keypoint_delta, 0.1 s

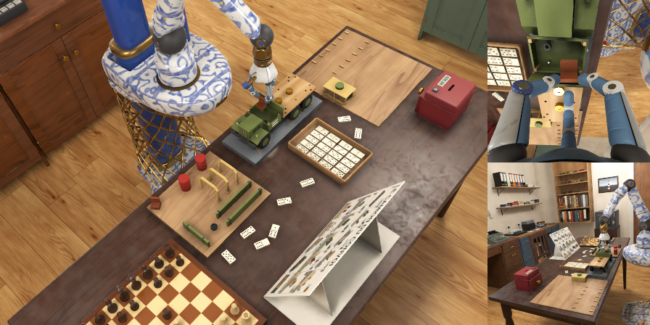R -8 1245 1210, 1 100 -1, -34 1 94, 27, tips 0 -23 147, 21 13 147, -15 9 144. Base. Camera 1398, -5 80 60, 100 6 0

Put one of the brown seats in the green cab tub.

R502504501493501515505500487t500505498i494494497m501500500 B500500500
